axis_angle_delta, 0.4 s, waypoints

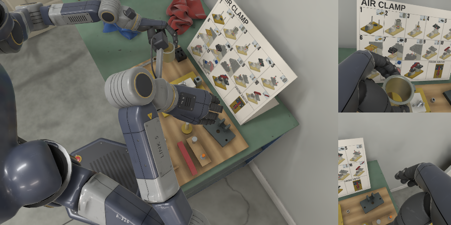R 445 -186 428, 23 31 -92, 74 -67 -5, 96, tips 15 -12 123, 21 106 124, 4 106 125, -13 107 122, -28 104 102. L 531 112 208, 10 -74 -67, -99 -13 0, 47, tips 15 -13 124, 24 -74 125, 7 -75 125, -10 -41 57, -22 -41 52. Base. Camera 267 -411 1049, 16 33 -93, 88 -48 -2

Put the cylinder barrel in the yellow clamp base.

right position: 0.0 0.0 0.0
left position: -3.6 -6.1 2.0; rotation: -0.01 0.01 -1.00 21.3; gripper: 3.2; thumb: 0.2 -2.3 -0.3; index: -0.1 1.2 -0.3; middle: 0.0 1.1 -0.3; ring: 0.0 0.0 0.0; little: 0.0 0.0 -0.1
base: 0.0 0.0 0.0
